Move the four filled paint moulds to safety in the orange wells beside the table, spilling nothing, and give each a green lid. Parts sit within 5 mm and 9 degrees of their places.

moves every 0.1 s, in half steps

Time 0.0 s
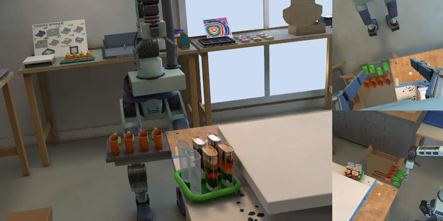C519 R486592652500600500598500518138e473498736

hold
B502501500
B506505500
B512511500
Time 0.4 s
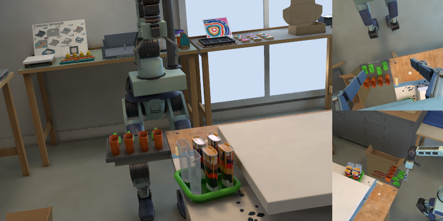C519 R486592652501600500598499518138e474498735

B519516500
B525521499
B530525499
B533529499
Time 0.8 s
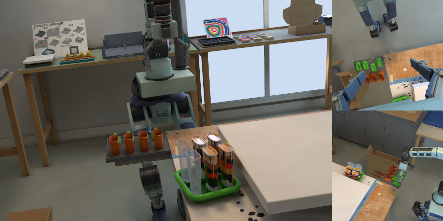C519 R499592641501600500598499518138e484498727

B537531500
B540534500
B542536499
B542536499
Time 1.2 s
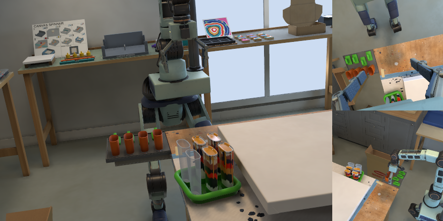C519 R514592628500600500598500518138e501498712

B542536499
B541535499
B539533499
B536530500
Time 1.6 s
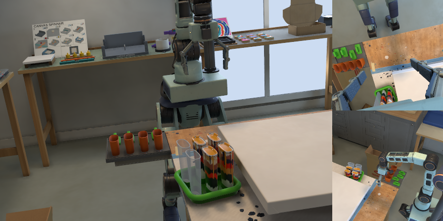C519 R532592613500600500598500518138e520498697

B532527500
B527523499
B522519499
B517515500
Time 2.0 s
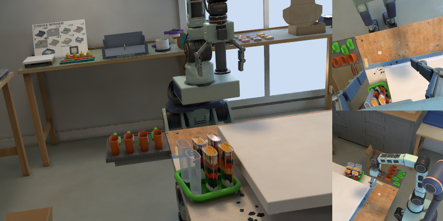C519 R545592602500600500598500517138e532498686

B511509500
hold
hold
hold
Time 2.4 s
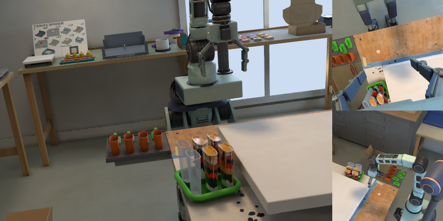C519 R547592600500600500598500517138e535498684

hold
hold
R497502491498500499496
R492504477494498498482
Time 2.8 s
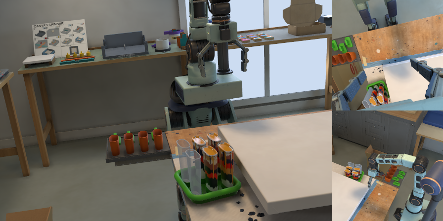C519 R547592599501600499598500518136e535498684

R484510457488498498500
R477514439484496497470
R470518420480494496500
R466522406476494495472
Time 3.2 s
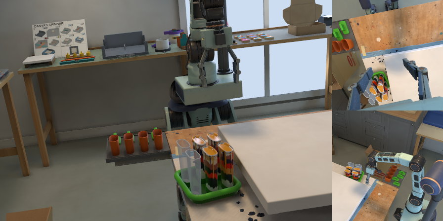C519 R541595584503599487598499521100e535499678

R466522406475494494500
R464520404473494494468
R464520405475496494500
R464522404475496494473
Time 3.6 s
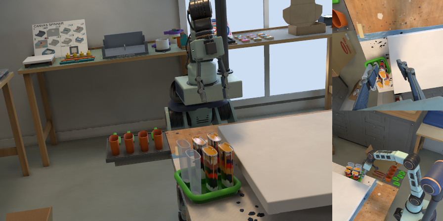C519 R534599566508595471597499525064e533502668

R466524404475494494500
R468526405475494494478
R475532417478496496500
R485536431482496497500
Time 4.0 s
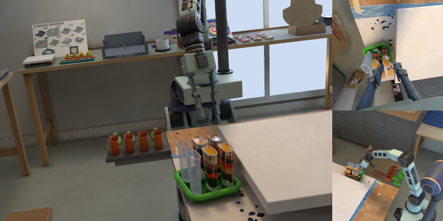C519 R527606544514588455596500529037e529507656

R495532453
R501526475494500498500
R503512490
hold
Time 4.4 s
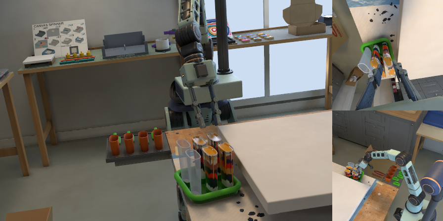C519 R527611539515586452596500529037e527510650

hold
hold
R505512491500498500500
R508522481
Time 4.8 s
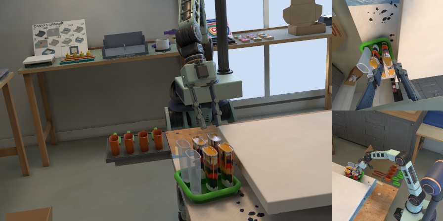C519 R527612538515586452595500530037e526510649

R509532478
R508536480
R508532480500500500500
R505526485
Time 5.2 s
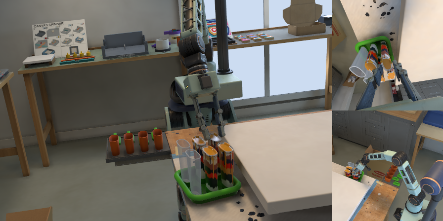C519 R529620533515587452595500530037e526514643

R502514492
R499504498500500500500
R500500500
R500500500500500500490
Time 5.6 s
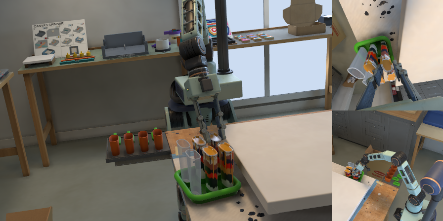C519 R529621532515587452595500530037e526516641

hold
hold
hold
hold
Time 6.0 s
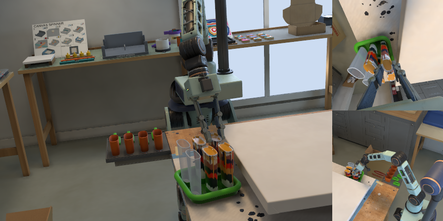C519 R529621532515587452595500530030e526516641

hold
R500490500
R500476500
R500450500
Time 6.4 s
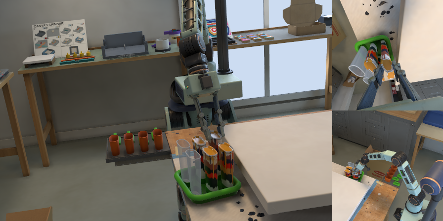C519 R529617533515587453595500530030e526515642

R500428500
R499410502
R500398500
R495398503
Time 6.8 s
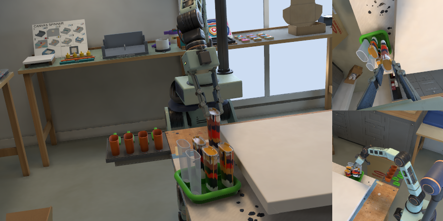C519 R529597533515587453595500530030e528510649

R490408505
R477424514500502500500
R465448527
R447468538498502499500
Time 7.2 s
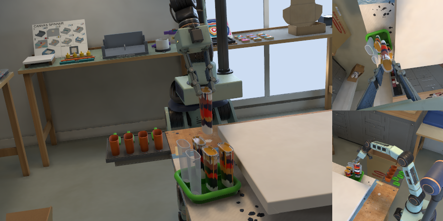C519 R523583537514587452596500529030e528507655

R431482550498504499500
R419494559500506500500
R414498562502506501500
R409500565502506501500
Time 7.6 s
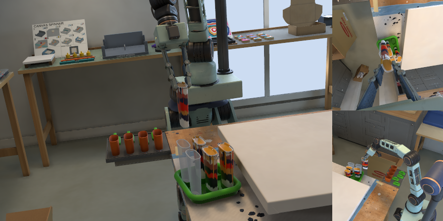C519 R505581550513586451597500525030e525503664

R411500565502506501500
R411500565502506501500
R409498565502504501500
R409498565500504500500
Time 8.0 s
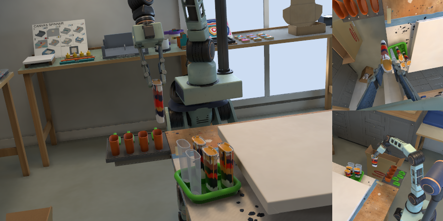C519 R485581564511587451598500522030e522501671

R411500565500506500500
R411500567502506501500
R412500563502506501500
R410504563500506500500
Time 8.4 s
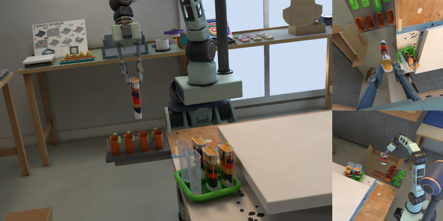C519 R466582579509587451598500518030e519501675

R412508563500506500500
R411516565501506502500
R417526561501506502500
R428540551
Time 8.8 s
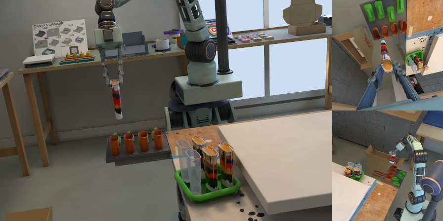C519 R447586592506587451599500514030e514502675

R444548540500504500500
R467556526
R483556514
R494544505
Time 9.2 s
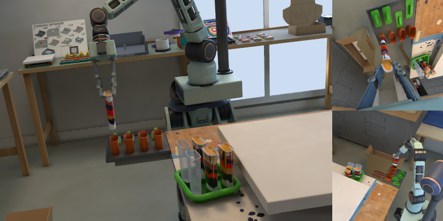C519 R440598597506587450599500512030e508504672

R499528502
R502514501
hold
hold
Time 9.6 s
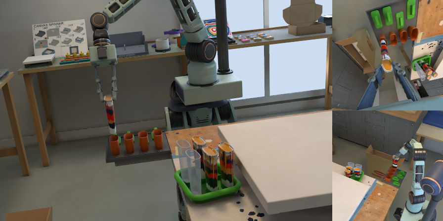C519 R440601597506587451599500512030e507505671

hold
R499508498
R500520494
R500536494
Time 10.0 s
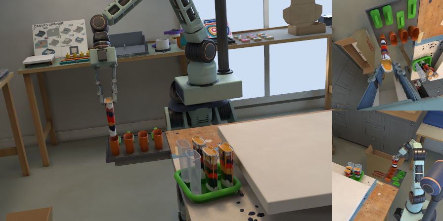C519 R440603596506587451599500512030e506505670

R499548496
R499556498
R500558500
R502550501
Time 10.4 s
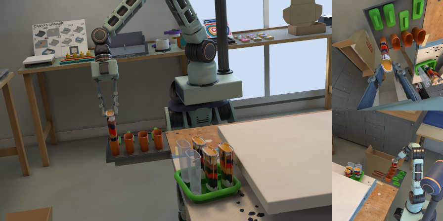C519 R440617596506587451599500512030e501508667

R499538502
R499524502
R500518500501500498510
hold
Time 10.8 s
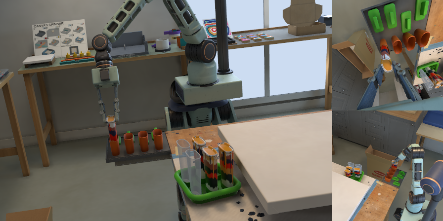C519 R440622596506587451599499512033e499510665

R502504501
hold
hold
hold
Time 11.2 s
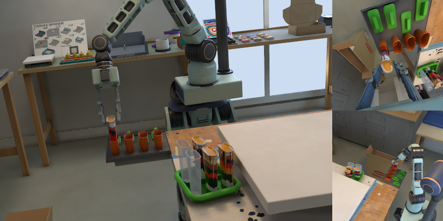C519 R440622596507587451599499512040e498510665

hold
R500486500
R501470498
R506448495
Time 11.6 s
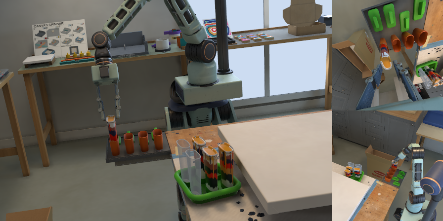C519 R441617595507587451599499512040e500509666

R514434489
R528434477500498500500
R544450465500496500500
R561472451500496500500
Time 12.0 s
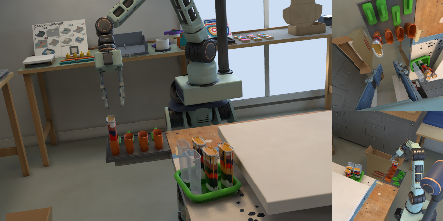C519 R448605589507587451599500514040e507505669

R574486443500494500500
R580498436500494500500
R580502436500494500500
R579502438500494500500
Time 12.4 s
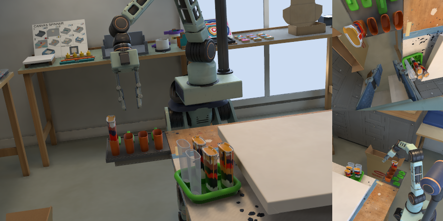C519 R465604576509587452598500518040e513504667

R579500438498494499500
R582500435498494499500
R580502436500494500500
R580502436500494500500
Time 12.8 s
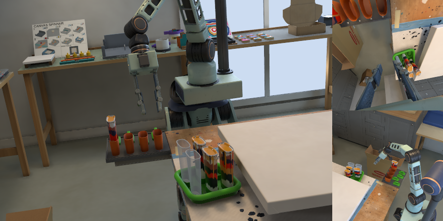C519 R483604562511587452597500523040e517505663

R580502436498494499500
R580502436498494499500
R577502438
R580504436498494499500
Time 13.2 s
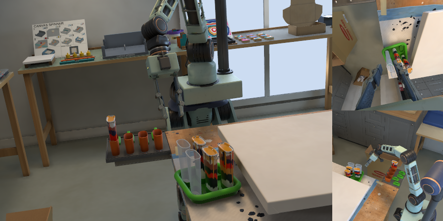C519 R501605548513587452597500526040e521507656

R577508438498494499497
R568518439500496500500
R557526444500496500500
R535528460
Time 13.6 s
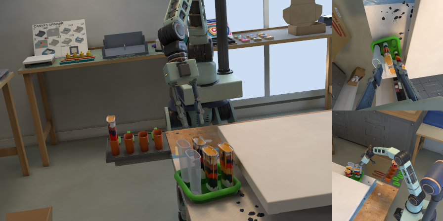C519 R515609535515587453595500530037e524512647

R515524477
R504512493
hold
hold
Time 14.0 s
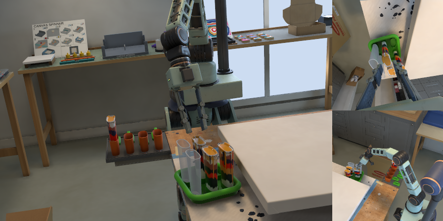C519 R516612533515587453595500530037e524514644

hold
R501510496498500499500
R503522490
R505530485
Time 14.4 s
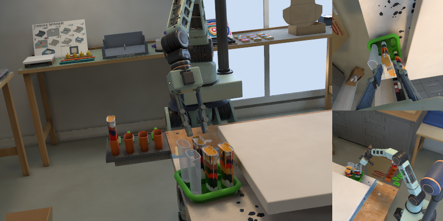C519 R516615532515586452595500530037e524515643

R505532483
R505528485e506516479
R503522489
R504512493
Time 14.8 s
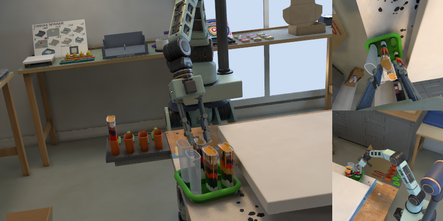C519 R517620529515586452595499530037e524518638

hold
hold
R500500500499500502490
hold
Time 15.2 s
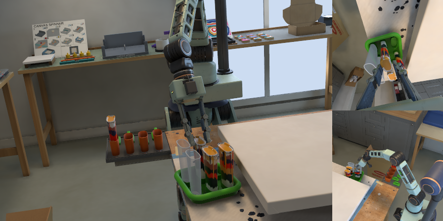C519 R517621529515586452595500530032e525518638

hold
hold
hold
hold
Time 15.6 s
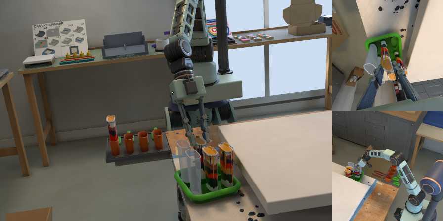C519 R517621529515586452595500530030e525518638

R498490501
R498476501
R500452500
R501430498
